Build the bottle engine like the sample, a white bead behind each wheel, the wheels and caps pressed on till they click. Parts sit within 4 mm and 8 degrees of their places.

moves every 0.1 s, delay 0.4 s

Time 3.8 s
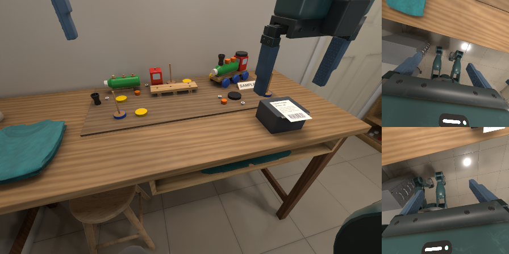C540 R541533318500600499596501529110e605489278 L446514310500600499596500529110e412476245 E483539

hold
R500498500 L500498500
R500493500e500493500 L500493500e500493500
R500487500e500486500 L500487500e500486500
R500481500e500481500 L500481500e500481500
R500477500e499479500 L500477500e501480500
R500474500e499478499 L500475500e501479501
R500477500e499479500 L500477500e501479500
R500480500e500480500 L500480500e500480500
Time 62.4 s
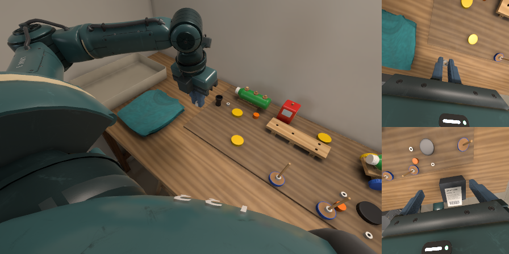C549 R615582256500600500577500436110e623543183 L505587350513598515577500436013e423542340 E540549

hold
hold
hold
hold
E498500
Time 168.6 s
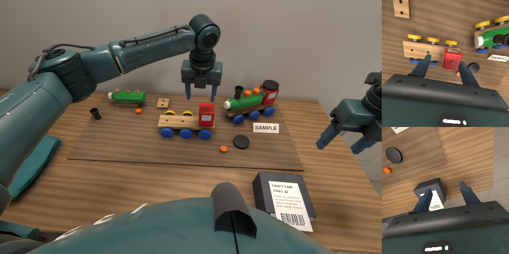C549 R588587310500600500598500483067e630550251 L506595365501599513599501484068e440546323 E510549

L466507516500518502500
L466507516501519502500
L465506516501519503500
L466506516500519503500e485496496
L466506517500519503500
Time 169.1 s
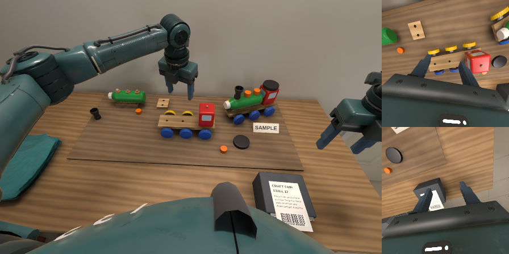C549 R588587310500600500598500483067e630550251 L489598373501599512587505451068e429547322 E510549

L466506516501519503500
L465506516501519503500
L466506516500519502500
L467506516500519502500
L467507516501519503500
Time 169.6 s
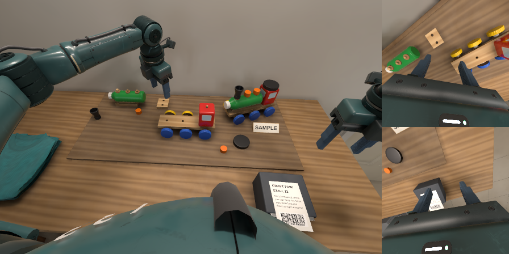C549 R588587310500600500598500483067e630550251 L470601382501599512564509424068e420546319 E510549

L466506516501519503500
L465506516501519503500
L466506516501519503500
L467506516500518503500
L469506515500518503500
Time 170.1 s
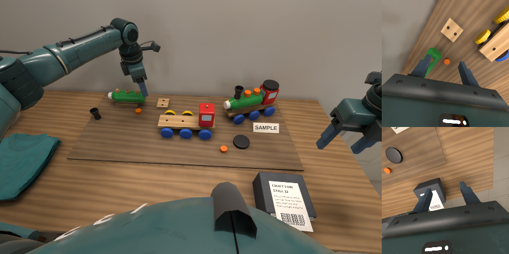C549 R588587310500600500598500483067e630550251 L451605390501599512533511406068e416547317 E510549

L477507511501514502500
L486509506501508501500
L494507503
L498503501500501501500
hold
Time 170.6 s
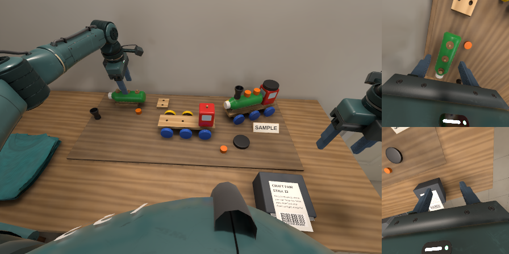C549 R588587310500600500598500483067e630550251 L433608398501599512499512401068e418547318 E510549

L500500500500500500500
hold
hold
L500508498
L499517497
